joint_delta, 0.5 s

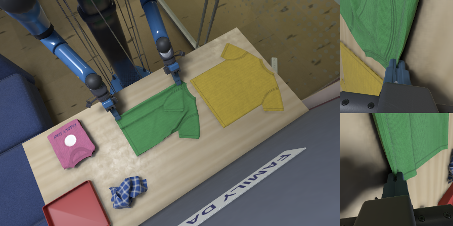R joints -15 -39 116 -17 -37 -65, 328 -189 21, 67 0 -74, 74 0 67, 4. L joints -12 -40 116 -14 -36 -70, 325 196 21, 67 0 -74, -74 0 -67, 4. Torso joints 736. Base. Camera 708 -89 993, -25 15 -96, 52 85 0

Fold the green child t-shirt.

R500498509502493497520 L500497508502495497521 B500500500
